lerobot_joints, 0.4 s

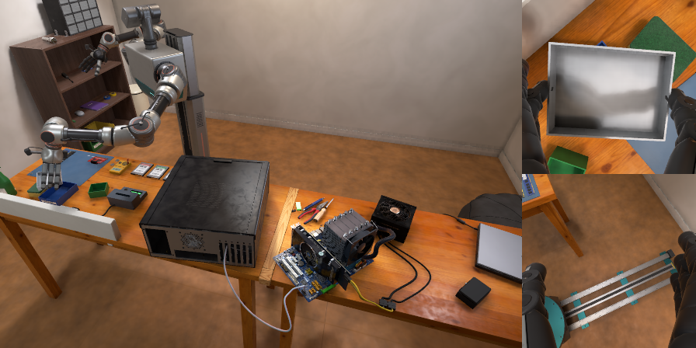R joints 78 147 -85 138 -59 38 -126, 285 -480 278, 73 15 -66, 22 -97 2, 126, tips 0 -75 145, 23 74 147, 0 74 147, -23 74 147. L joints 67 40 -58 74 -119 76 -72, 728 285 115, 42 -7 -91, -16 -99 0, 115, tips 0 68 145, 23 -82 144, 0 -65 147, -23 -82 144. Torso joints 609. Base. Camera 715 1716 944, -51 -62 -60, -77 64 0
{"right_j1.pos": 78.0, "right_j2.pos": 146.7, "right_j3.pos": -84.9, "right_j4.pos": 137.9, "right_j5.pos": -59.2, "right_j6.pos": 37.8, "right_j7.pos": -126.1, "right_grip.pos": 100, "right_thumb_x.pos": 0.0, "right_thumb_y.pos": -75.4, "right_thumb_z.pos": 145.1, "right_index_x.pos": 23.0, "right_index_y.pos": 73.7, "right_index_z.pos": 146.7, "right_middle_x.pos": 0.0, "right_middle_y.pos": 73.7, "right_middle_z.pos": 146.7, "right_ring_x.pos": -23.0, "right_ring_y.pos": 73.7, "right_ring_z.pos": 146.7, "left_j1.pos": 66.9, "left_j2.pos": 40.5, "left_j3.pos": -57.9, "left_j4.pos": 74.4, "left_j5.pos": -118.9, "left_j6.pos": 76.5, "left_j7.pos": -72.2, "left_grip.pos": 91, "left_thumb_x.pos": 0.0, "left_thumb_y.pos": 68.2, "left_thumb_z.pos": 145.1, "left_index_x.pos": 23.0, "left_index_y.pos": -82.1, "left_index_z.pos": 143.8, "left_middle_x.pos": 0.0, "left_middle_y.pos": -64.6, "left_middle_z.pos": 146.8, "left_ring_x.pos": -23.0, "left_ring_y.pos": -82.1, "left_ring_z.pos": 143.8, "t1.pos": 609.4, "forward.pos": 0.0, "left.pos": 0.0, "turn_left.pos": 0.0}

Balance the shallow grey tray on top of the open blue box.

{"right_j1.pos": 78.0, "right_j2.pos": 146.7, "right_j3.pos": -84.9, "right_j4.pos": 137.9, "right_j5.pos": -59.2, "right_j6.pos": 37.8, "right_j7.pos": -126.1, "right_grip.pos": 100, "right_thumb_x.pos": 0.0, "right_thumb_y.pos": -75.3, "right_thumb_z.pos": 145.1, "right_index_x.pos": 23.0, "right_index_y.pos": 73.6, "right_index_z.pos": 146.8, "right_middle_x.pos": 0.0, "right_middle_y.pos": 73.6, "right_middle_z.pos": 146.8, "right_ring_x.pos": -23.0, "right_ring_y.pos": 73.6, "right_ring_z.pos": 146.8, "left_j1.pos": 62.9, "left_j2.pos": 40.8, "left_j3.pos": -58.9, "left_j4.pos": 74.4, "left_j5.pos": -120.5, "left_j6.pos": 72.0, "left_j7.pos": -70.7, "left_grip.pos": 80, "left_thumb_x.pos": 0.0, "left_thumb_y.pos": 58.6, "left_thumb_z.pos": 147.5, "left_index_x.pos": 23.0, "left_index_y.pos": -81.8, "left_index_z.pos": 143.9, "left_middle_x.pos": 0.0, "left_middle_y.pos": -50.4, "left_middle_z.pos": 149.0, "left_ring_x.pos": -23.0, "left_ring_y.pos": -81.8, "left_ring_z.pos": 143.9, "t1.pos": 609.5, "forward.pos": 0.0, "left.pos": 0.0, "turn_left.pos": 0.0}
